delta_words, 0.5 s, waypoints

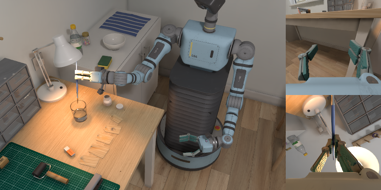R -310 862 1068, -91 20 36, -41 -52 -75, 6. L 218 1197 884, -99 7 -9, -9 0 100, 91. Camera 1846, 0 68 73, 100 0 0

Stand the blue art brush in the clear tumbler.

R left 1 down 33 near 9 tipaway 2 close 6 L tipaway 0
